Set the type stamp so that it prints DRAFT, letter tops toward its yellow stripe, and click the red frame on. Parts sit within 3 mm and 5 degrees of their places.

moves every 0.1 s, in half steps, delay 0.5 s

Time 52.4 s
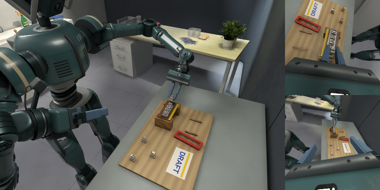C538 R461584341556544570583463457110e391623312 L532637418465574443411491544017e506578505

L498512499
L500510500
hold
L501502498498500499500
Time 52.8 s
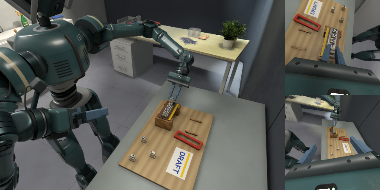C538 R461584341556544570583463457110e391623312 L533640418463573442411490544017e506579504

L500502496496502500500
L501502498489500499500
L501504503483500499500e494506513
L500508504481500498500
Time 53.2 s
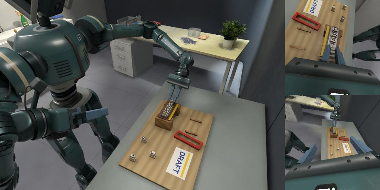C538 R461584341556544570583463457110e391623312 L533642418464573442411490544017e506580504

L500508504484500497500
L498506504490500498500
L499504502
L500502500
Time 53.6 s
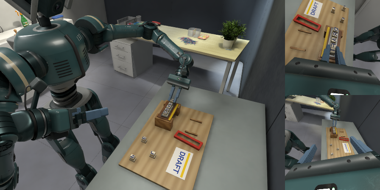C538 R461584341556544570583463457110e391623312 L533643418464569437411494545017e505582505

hold
hold
L500500500500500500517
hold
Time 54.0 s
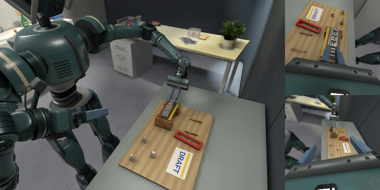C538 R461584341556544570583463457110e391623312 L533644419465564432411500545017e504584507

hold
hold
hold
hold
L503484497502494501500
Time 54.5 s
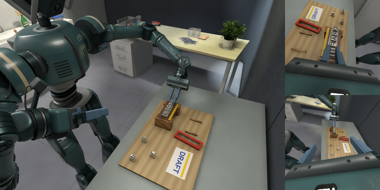C538 R461584341556544570583463457110e391623312 L533644418465564432411499545025e504584507

L509470491503486499503
L512468479503476497500
L512478468505468498500
L514486460507464499500
L515494458508462497504
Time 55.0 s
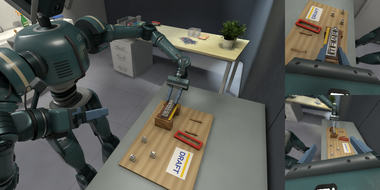C538 R461584341556544570583463457110e391623312 L533644418465564432411499545034e504583507

L513498458508462497500
L513500458507462499500
L516500457506462501500
L515502458506462501504
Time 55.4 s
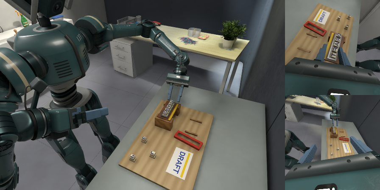C538 R461584341556544570583463457110e391623312 L535638413480567429404499527037e504579509

L512502459508462502500
L512500459508462502500e517442435
L514498460508462502500e513462438
L515500458507460503504e512488446
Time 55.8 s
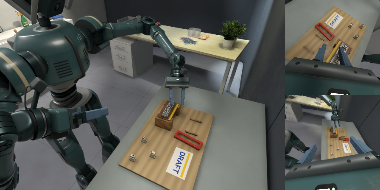C538 R461584341556544570583463457110e391623312 L538638404501571430400500499041e506573504

L517502459505460503500e511498443
L516500457505460503500e509500442
L516502457505460503500
L516506457507460503504
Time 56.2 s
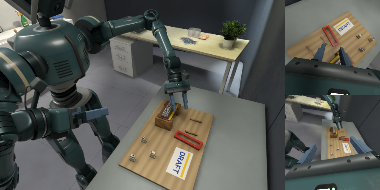C538 R461584341556544570583463457110e391623312 L541638395519575436404500472045e510562491

L515518458506460505500
L512530459505462504500
L510552469503472503500
L506568478501484503500e496538452
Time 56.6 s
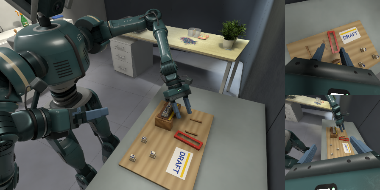C538 R461584341556544570583463457110e391623312 L544638386534578448416500445049e512563478

L503564493502492501500
L501542498
L500522500
hold
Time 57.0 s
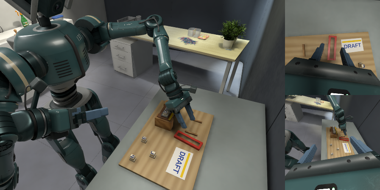C538 R461584341556544570583463457110e391623312 L547643377544581462435500424053e512568463

hold
hold
L503510497497498501500
L507520494
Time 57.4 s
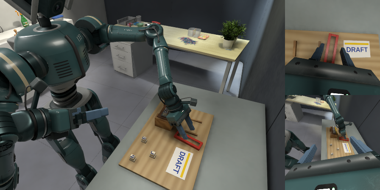C538 R461584341556544570583463457110e391623312 L548654375546582465439501421053e511574458

L508530493500498500500
L507532494500498500500
L504528495
L503518499
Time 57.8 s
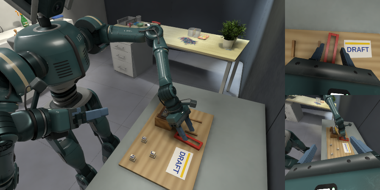C538 R461584341556544570583463457110e391623312 L549656375546582465439500421053e511575458

L502508501
L500504500
hold
L500500500500500500460
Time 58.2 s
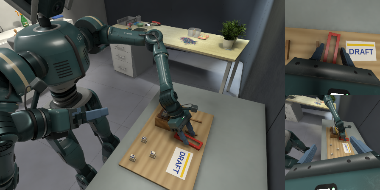C538 R461584341556544570583463457110e391623312 L550662373546582465440499420053e511579455

L500500500500500500460
L500500500500500500460
L500500500500500500460
L500500500500500500490
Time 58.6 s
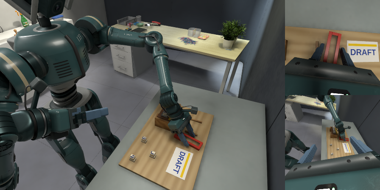C538 R461584341556544570583463457110e391623312 L550663373546582465440499420053e510580455

L500500500500500500490
L499500502500500500490
hold
L500500500
